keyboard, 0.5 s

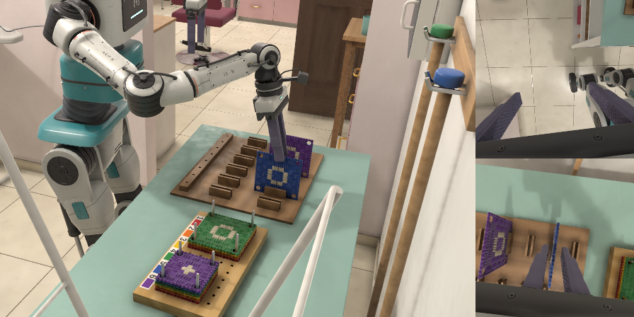R 148 637 1205, 24 97 -9, -33 0 -94, 24. L -118 553 1850, 0 100 0, -17 0 -99, 128. Base. Camera 775, 3 48 88, 100 -6 0

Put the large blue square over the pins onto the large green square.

R> f17
